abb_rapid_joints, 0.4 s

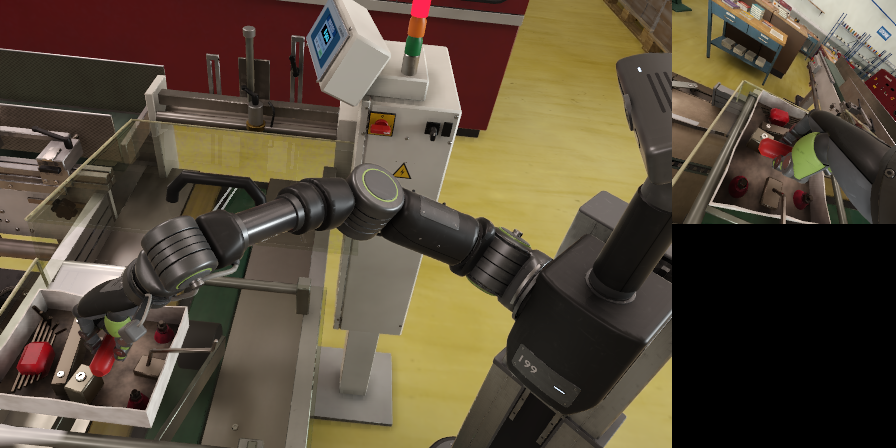R joints 125 45 59 54 83 79 -110, 623 -389 78, 14 11 -98, 46 -89 -3, 9, tips 15 35 112, 20 70 113, 6 50 63, -12 46 58, -26 44 52. Torso joints 824. Camera 701 83 692, -53 -52 -67, -75 66 8
MoveAbsJ [125.4,44.9,59.1,53.7,83.1,78.5,-109.7], vmax, fine, tool0;
g_MoveTo 8.5;
Set_thumb [14.5,35.0,112.5];
Set_index [20.0,69.6,113.3];
Set_middle [6.4,49.8,63.4];
Set_ring [-12.0,46.1,57.9];
Set_little [-25.6,43.9,52.4];
Set_torso [823.6];

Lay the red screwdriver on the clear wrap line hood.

MoveAbsJ [125.6,44.3,59.3,52.5,83.4,79.0,-110.5], vmax, fine, tool0;
g_MoveTo 0.0;
Set_thumb [22.5,65.0,97.5];
Set_index [23.1,40.1,103.1];
Set_middle [6.4,49.8,61.8];
Set_ring [-12.0,46.1,56.1];
Set_little [-25.6,44.9,51.6];
